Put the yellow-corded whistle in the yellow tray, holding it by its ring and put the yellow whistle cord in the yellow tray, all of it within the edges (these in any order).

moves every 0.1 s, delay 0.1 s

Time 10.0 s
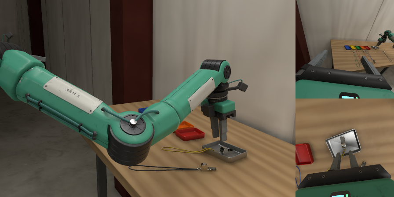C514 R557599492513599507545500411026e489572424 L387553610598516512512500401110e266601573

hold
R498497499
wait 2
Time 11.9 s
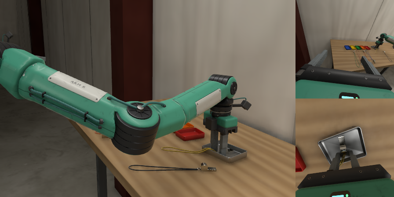C514 R557611492500600500545500411030e492566426 L387553610598516512512500401110e267601573

R499502500
hold
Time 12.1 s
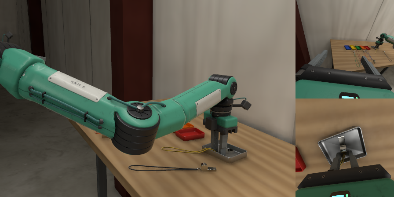C514 R557612492500600500545500411016e492566426 L387553610598516512512500401110e267601573

hold
R499500499500500500484
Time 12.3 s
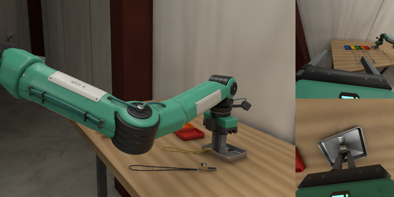C514 R557612492500600500545500411016e492566426 L387553610598516512512500401110e267601573

hold
hold
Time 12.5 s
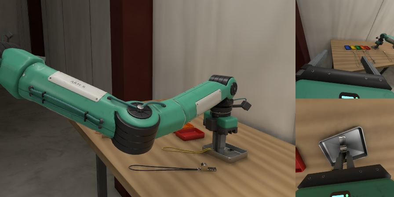C514 R557612492500600501545501411011e492566426 L387553610598516512512500401110e267601573

R499500499
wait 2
R500498500500500498500
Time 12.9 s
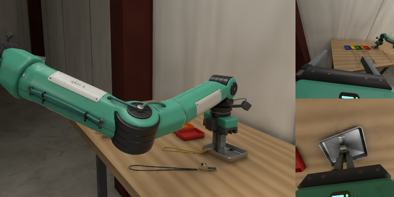C514 R557612492500600501545501411011e492566426 L387553610598516512512500401110e267601573

R500495500501499496500
R501491501504498494500
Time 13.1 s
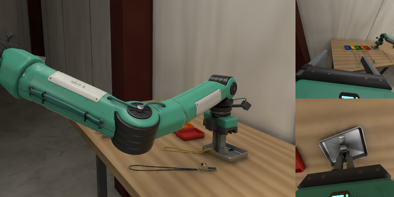C514 R557611493502600501545500411011e492567425 L387553610598516512512500401110e267601573

R502486501506498491500
R503482502507497488500
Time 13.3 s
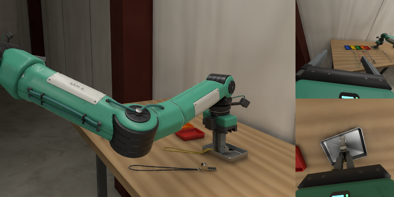C514 R557610493506600504546501411011e491568424 L387553610598516512512500401110e267601573

R503480503507497487500
R504479504507497487500
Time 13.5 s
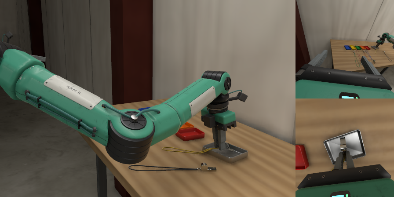C514 R558606493515598509548501412011e489570422 L387553610598516512512500401110e267601573

R503479505508497486500
R500477508509497486500
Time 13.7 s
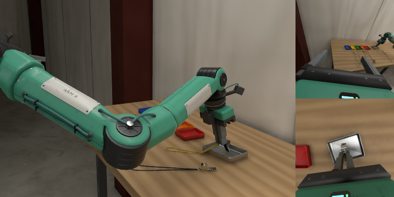C514 R560601494527595516550500414011e485574419 L387553610598516512512500401110e267601573

R498475513510498485500
R496472518511499485500
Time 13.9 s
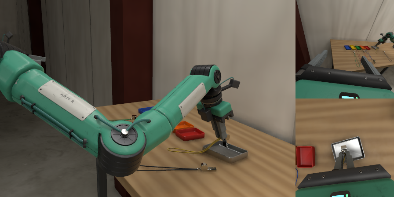C514 R560596497536590523552501414011e483577417 L387553610598516512512500401110e267601573

R493471521512500485500
R491469524513500484500
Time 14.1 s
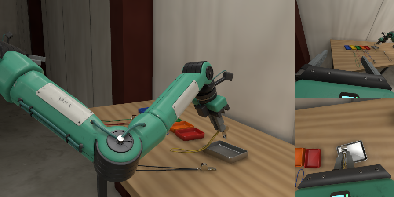C514 R559592500543586528552502414011e482579417 L387553610598516512512500401110e267601573

R491470525513500485500
R489468526513500486500
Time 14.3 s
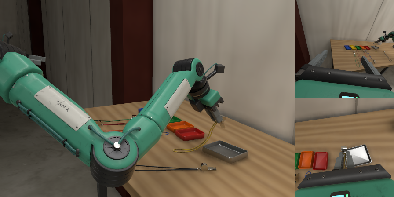C514 R557586505553577535552503415011e480582417 L387553610598516512512500401110e267601573

R485467527513499488500
R480465530513499490500
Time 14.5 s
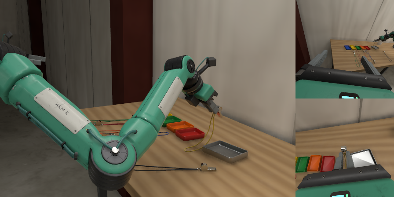C514 R554577512561566543552507415011e479585418 L387553610598516512512500401110e267601573

R476463532513499492500
R474463534513499494500
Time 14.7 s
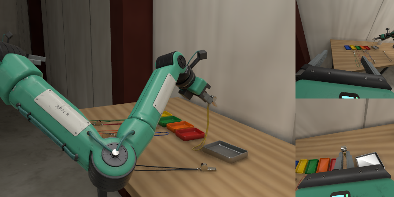C514 R550570519565558549553512416011e479587421 L387553610598516512512500401110e267601573

R472465535511499496500
R471471537507500497500
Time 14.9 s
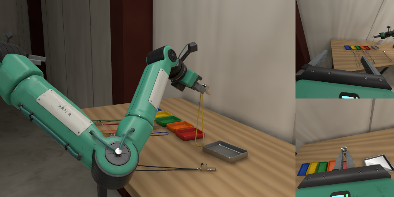C514 R546565524566553553554516417011e480587422 L387553610598516512512500401110e267601573

R469476539504502497500
R468484541499504498500
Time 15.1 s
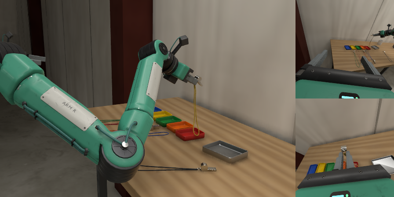C514 R538558535568549554553518417011e485582429 L387553610598516512512500401110e267601573

R469490541495505499500
R475494533493504501500e530445524
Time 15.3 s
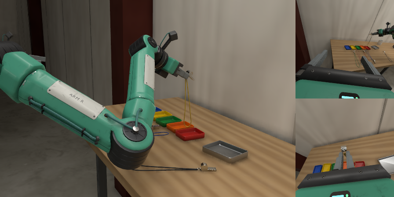C514 R532556544571550550550515415011e492573435 L387553610598516512512500401110e267601573

R482496523493504502500e523450521
R485497516494504503500e513475528
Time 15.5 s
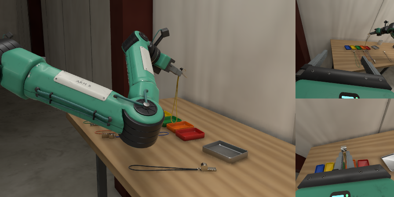C514 R528555550572553545547511413011e497562439 L387553610598516512512500401110e267601573

R485498517494504503500e505502540 L498499499
R483498522492504504500e501514553
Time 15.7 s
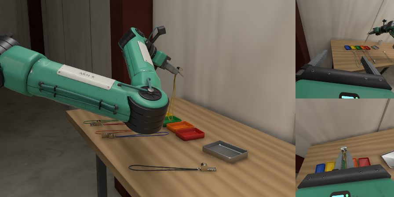C514 R526555553572557541544508411011e499562446 L387553609598516512512500401110e267601573

R482496524491505505500e501507557
R485495519492504505500e501499545
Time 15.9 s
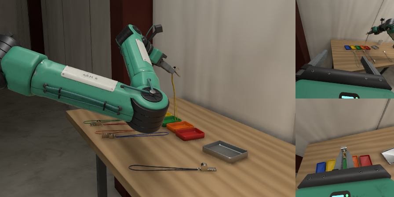C514 R522555558571562534541504409011e499563458 L387553610598516512512500401110e266601573

R489495511495503503500e500497530
R494497504e499499515 L499498498
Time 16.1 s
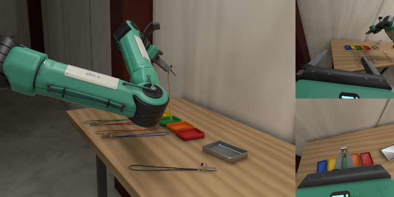C514 R520554561570565531539501408011e499563462 L387553610598516512512500401110e267601573

Re499500506
R499499499
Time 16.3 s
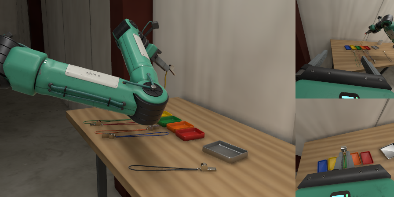C514 R520554561570565529539500408011e499562465 L387553610598516512512500401110e267601573

hold
hold
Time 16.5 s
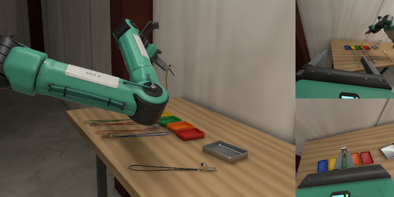C514 R520554561570565530539501408011e499562465 L387553610598516512512500401110e267601573

hold
R498498499499500500500
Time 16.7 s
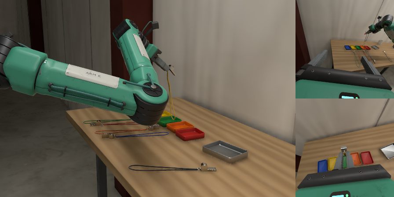C514 R520554562570565530539501408011e499562465 L387553610598516512512500401110e267601573

hold
R499499500500500500500
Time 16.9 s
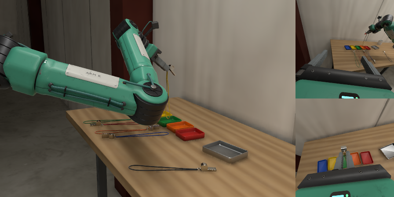C514 R519554561570566529539500408011e499562465 L387553610598516512512500401110e267601573

hold
hold
